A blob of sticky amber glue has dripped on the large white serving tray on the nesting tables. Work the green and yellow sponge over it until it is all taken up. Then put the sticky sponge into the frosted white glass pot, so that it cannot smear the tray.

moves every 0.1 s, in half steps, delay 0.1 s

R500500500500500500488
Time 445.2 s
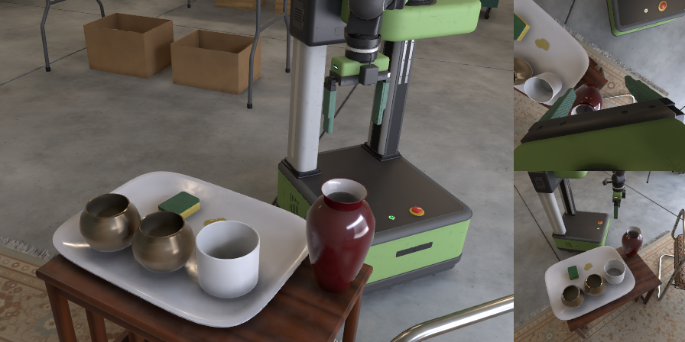C531 R554627507500600500592500539110e564560530

R488500502496504498500
R471500507493510497500
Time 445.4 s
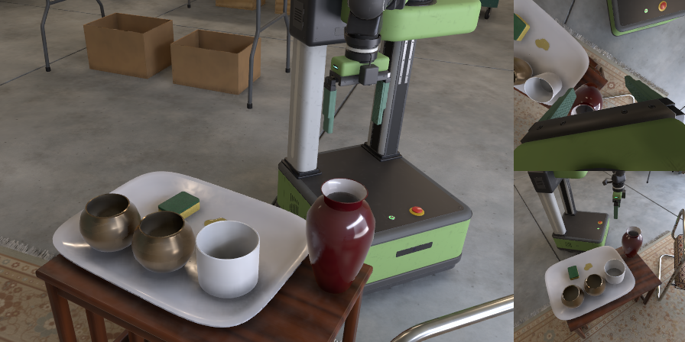C531 R554627507500600500592500539103e564560530

R442498512485518494500
R418496519479526493500
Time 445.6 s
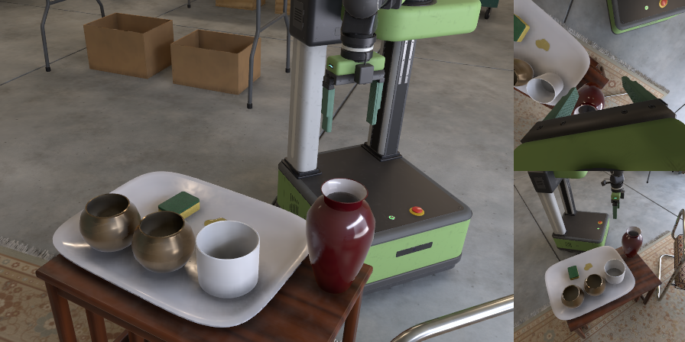C531 R552627508501600497593500536098e562560532

R399494522475532493500
R389492526474534495500
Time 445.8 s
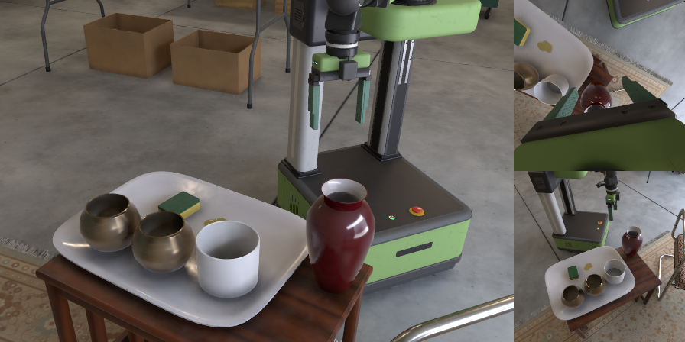C531 R544627510503600491596500528098e556560536

R384490527476536496500
R380488527477536499500
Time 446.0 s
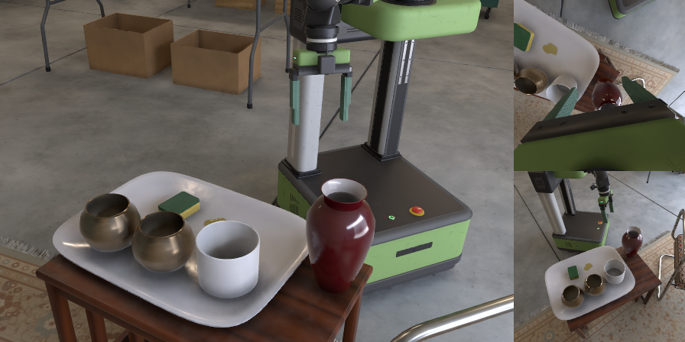C531 R535626512504598483598500518098e548560543

R379488529478536499500
R378488530480536500500
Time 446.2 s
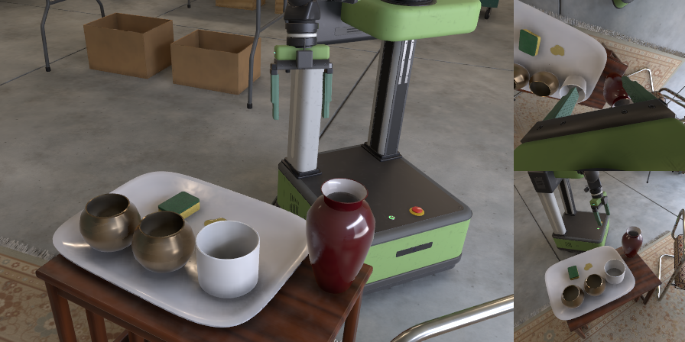C531 R524625514502597475600499507098e540560549

R378488530484538502500
R376490530486538503500
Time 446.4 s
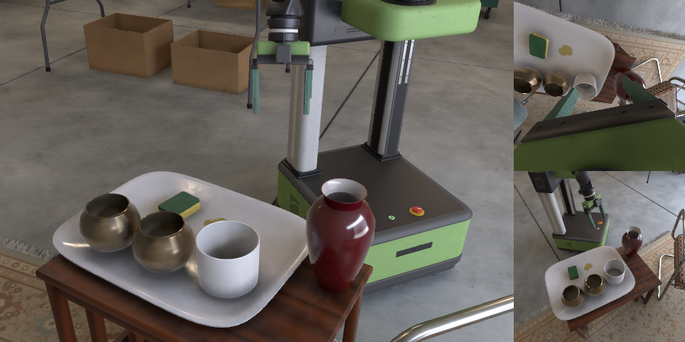C531 R514624517500595470600499496098e533560554

R376490532488538503500
R376492532489538504500
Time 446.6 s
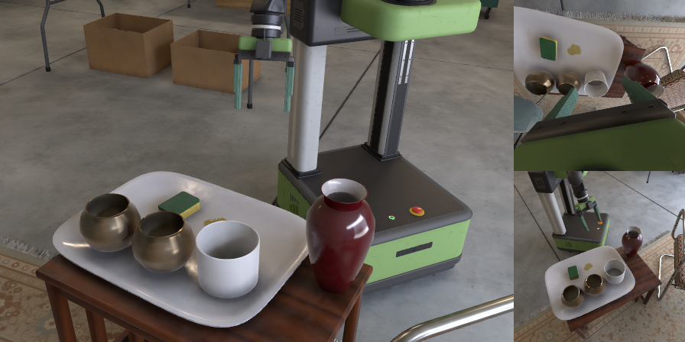C531 R503623520496594466599499485098e526560558

R377492534492538503500
R377494534494536504500
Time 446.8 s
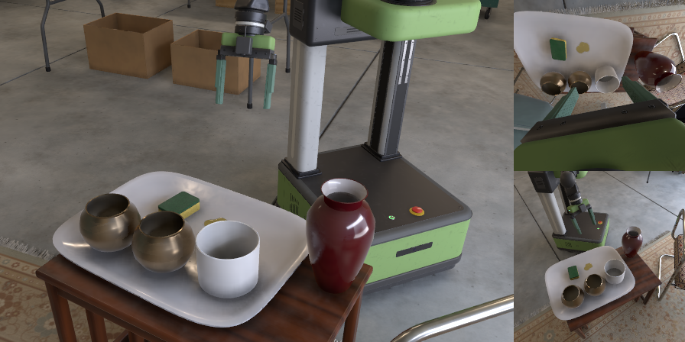C531 R492623523491593464597499474098e519560562

R377494534496536505500
R377496534498538504500
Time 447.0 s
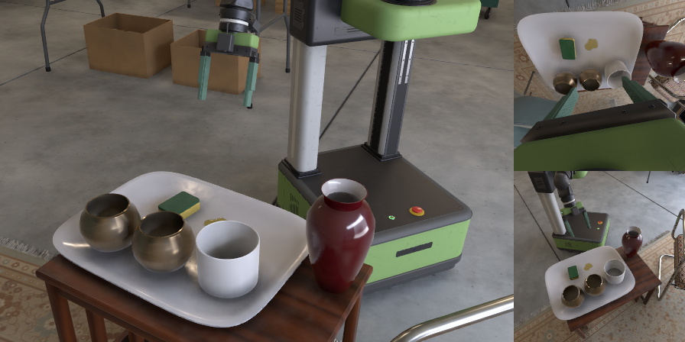C531 R482622525487592463593499464098e513560564

R381498534498536504500
R391498532499534502500
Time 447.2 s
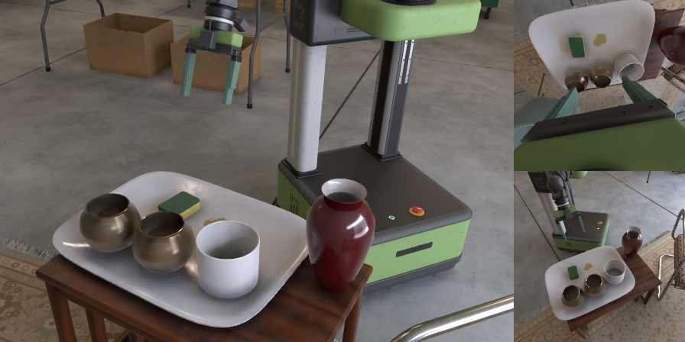C531 R471622529482592465588500453098e506560566

R408498528499528502500
R428498521499522502500
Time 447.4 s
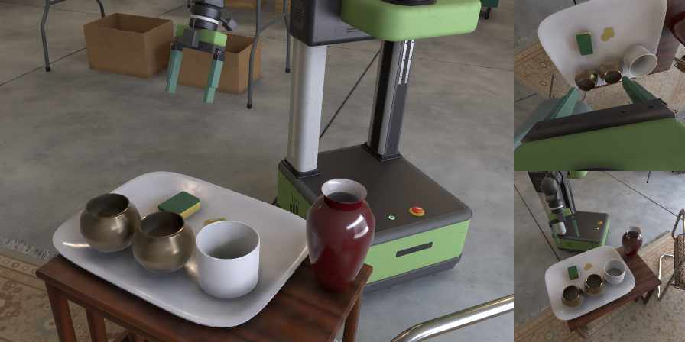C531 R462622531478592466583500445098e499560567

R452500514499514502500
R475500507
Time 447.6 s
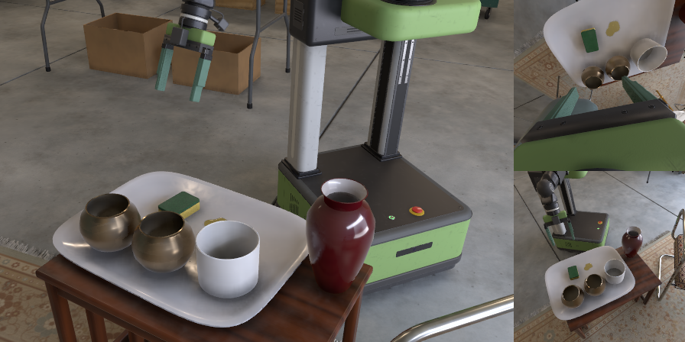C531 R455622533476591467580499440098e494560567

hold
hold
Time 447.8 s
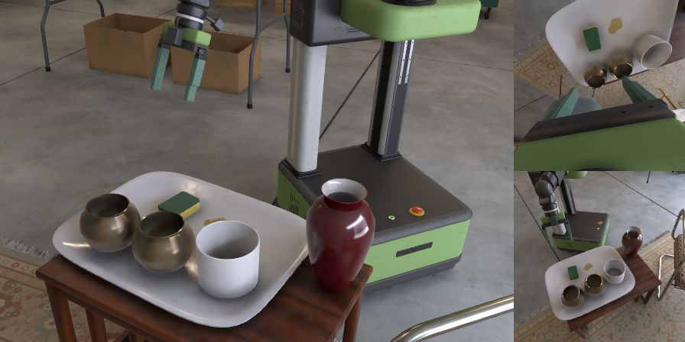C531 R453622534475591468579500438098e492561568

hold
hold
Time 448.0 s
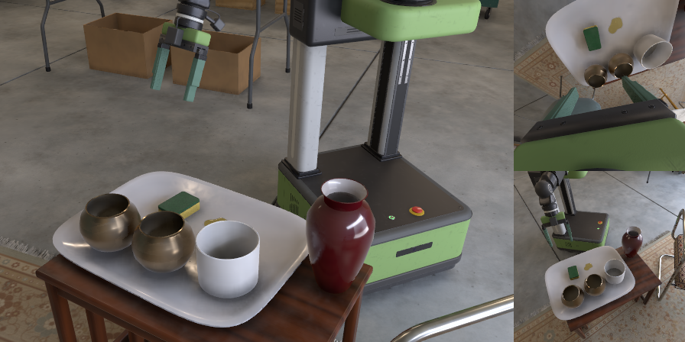C531 R453622534475591468579500438098e492561568

hold
R500502500
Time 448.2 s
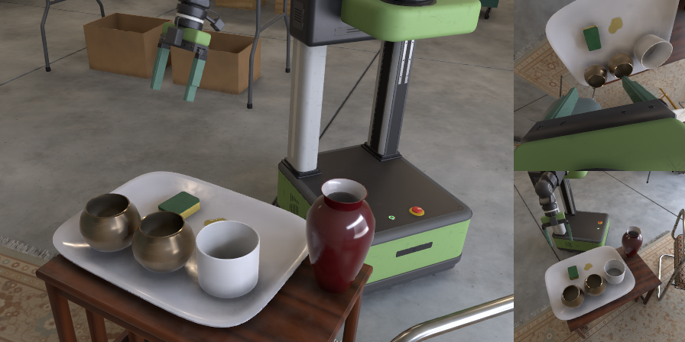C531 R453622534475591468579500438098e492561568

R500508500
R500518500e501518498
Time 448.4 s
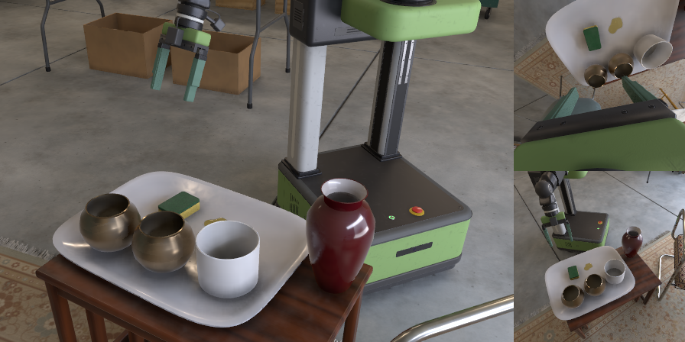C531 R453622534475591468579500438098e492561568

R500530500e501530498
R500542500e501542498
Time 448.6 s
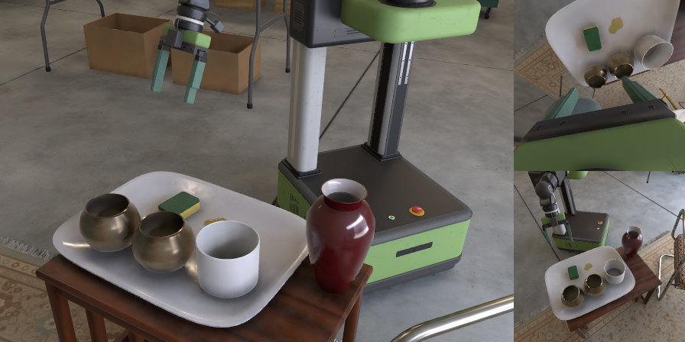C531 R453623534475591468579500438098e492562568

R500554500e497550497
R500564500e496554494
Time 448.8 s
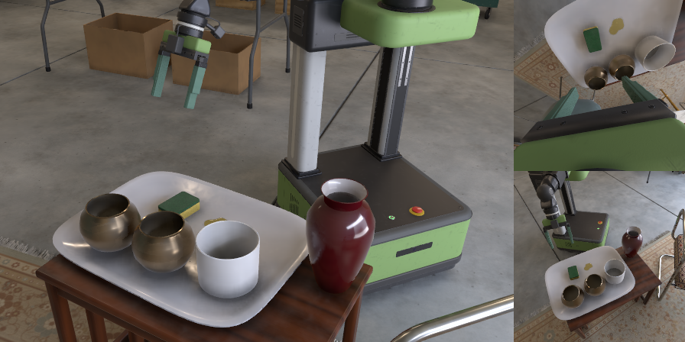C531 R453627534475591468579500438098e492565568

R500568500e495556491
R500568500e496556494
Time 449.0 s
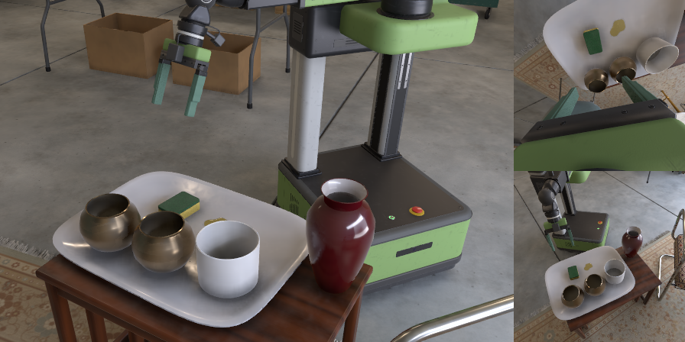C531 R453632534475592468579500438098e492570568

R500568500e498556495
R500566500e499556497
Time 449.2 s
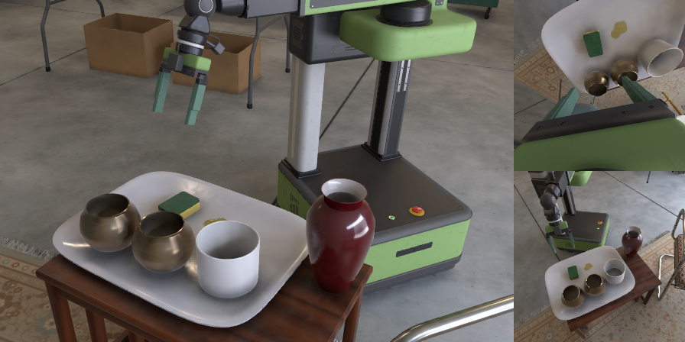C531 R453638534476592469579500438098e491575567

R500568500e497556497
R500566500e499556497
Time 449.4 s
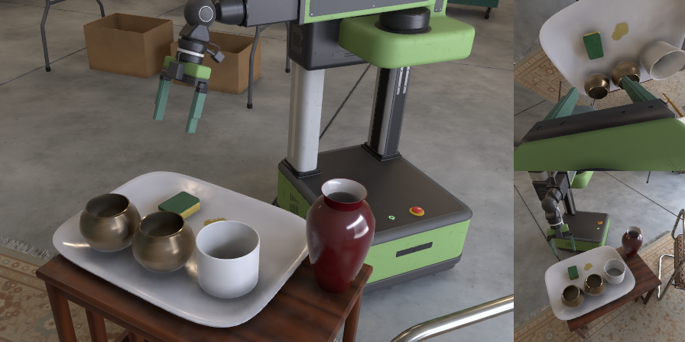C531 R453643534476592469579500438098e491580567

R500566500e499556497
R500566500e499556497
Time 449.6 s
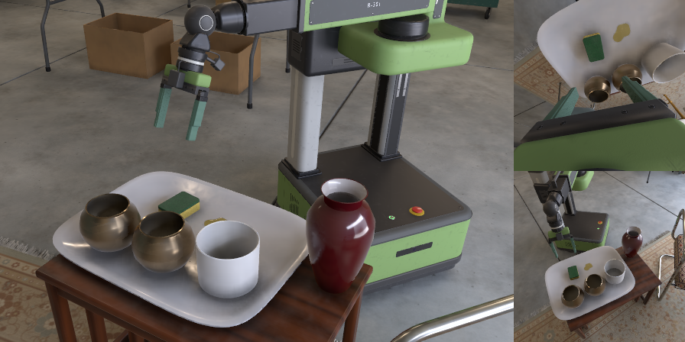C531 R453648534476592469579500438098e491585567

R500566500e499556497
R500566500e499556497
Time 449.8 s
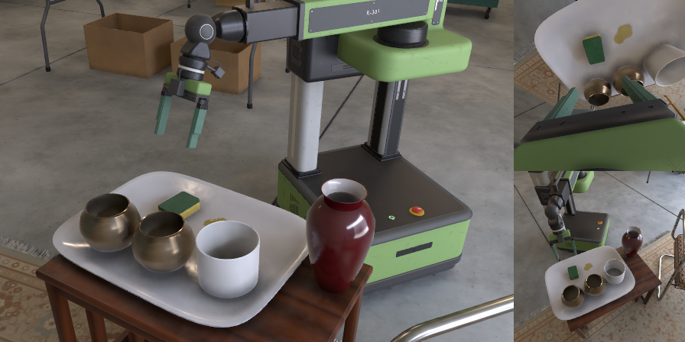C531 R453653534476592469579500438098e491590567

R500566500e499556497
R500564500e501556498
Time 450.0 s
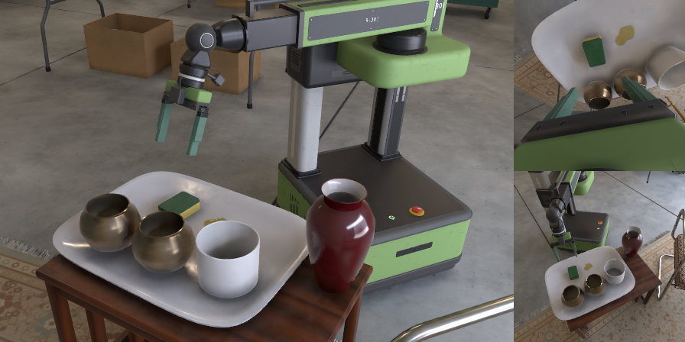C531 R453658534476592469579500438098e491595567

R500566500e499556497
R500566500e499556497
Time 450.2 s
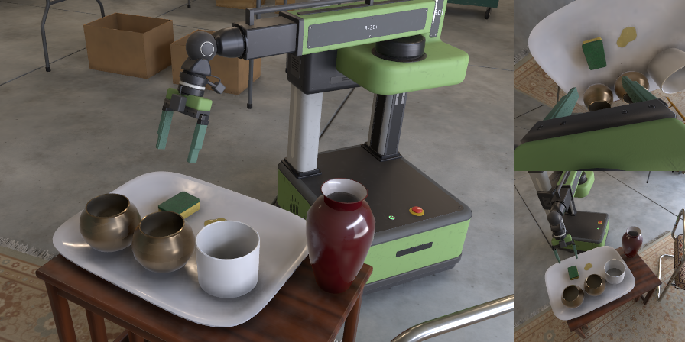C531 R453663534476592469579500438098e491600567

R500566500e499556497
R501566498e499556497
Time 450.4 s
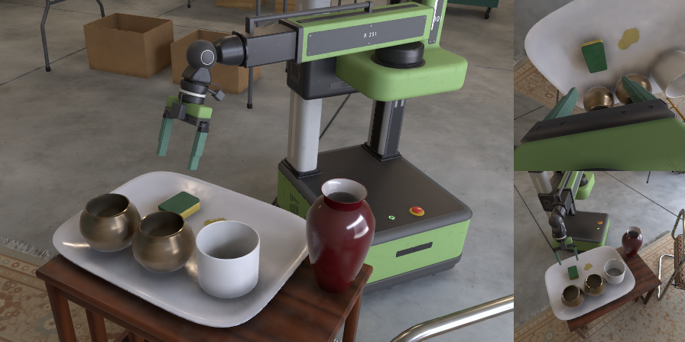C531 R453668534476592469579500438098e491605567

R501564498e499556497
R500564500e499556497
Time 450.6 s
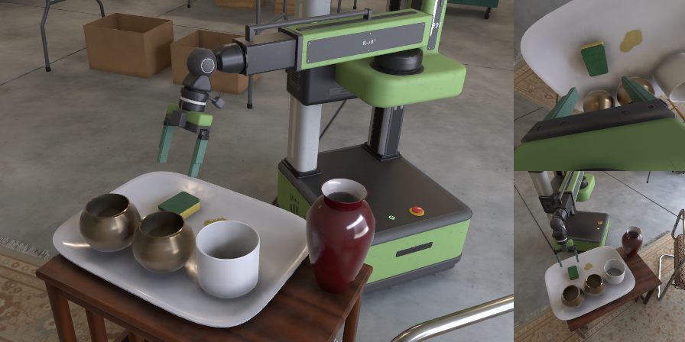C531 R453673534476592469579500438098e491610567

R500564500e500556500
R500560500e502556501
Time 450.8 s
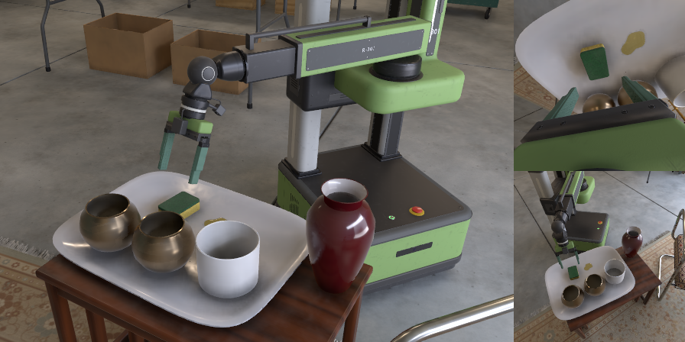C531 R453678534476592469579500438098e491615567

R500552500e505554504
R500540500e505542504
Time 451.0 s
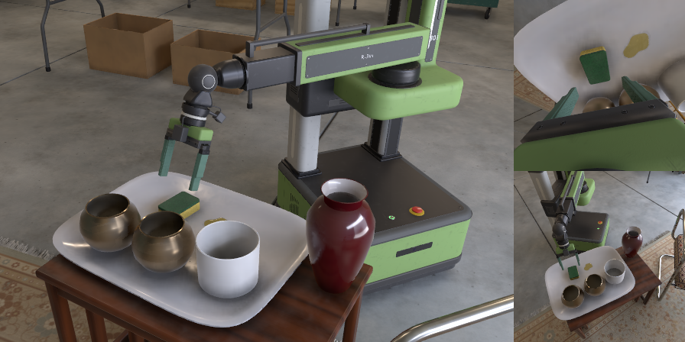C531 R453682534475592469579500438098e491620567

R500524500e502526501
hold
